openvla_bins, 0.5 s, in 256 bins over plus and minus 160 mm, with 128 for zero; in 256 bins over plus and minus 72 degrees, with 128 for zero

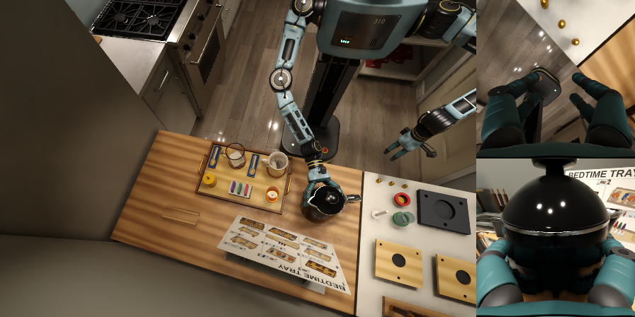R 338 169 860, 15 95 -26, -99 16 3, 112, tips 18 -68 128, 19 70 128, -19 74 126, -19 -74 126. L 661 -28 925, 1 43 90, -87 45 -20, 47, tips 19 32 130, 19 -31 131, -19 -31 131, -19 31 131. Base. Camera 1035, -9 -39 -92

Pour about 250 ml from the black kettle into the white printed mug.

128 125 125 128 128 128 240 128 129 128 128 126 128 128 127 128 128 128 128 128 127 128 128 128 128 107 128 128 128 128 128 128 128 128 128 128 128 128 128 128 128
